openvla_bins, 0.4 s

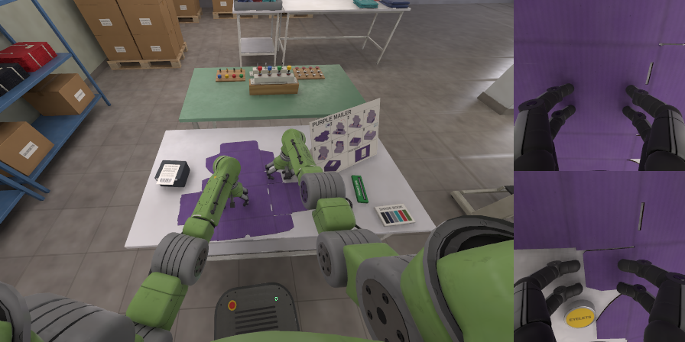R 105 28 938, -17 61 78, -98 0 -21, 47, tips 18 -32 131, 18 32 130, -18 32 131, -18 -32 131. L -103 139 841, 0 60 80, -99 10 -7, 76, tips 18 46 147, 18 -45 147, -18 -46 147, -18 46 147. Base. Head -7 53. Camera 776, 0 -60 -80

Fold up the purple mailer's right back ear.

127 131 132 128 128 128 97 128 128 128 128 128 128 128 128 128 128 128 128 128 132 133 128 128 128 155 128 128 128 128 128 128 128 128 128 128 128 128 128 128 128 128 128
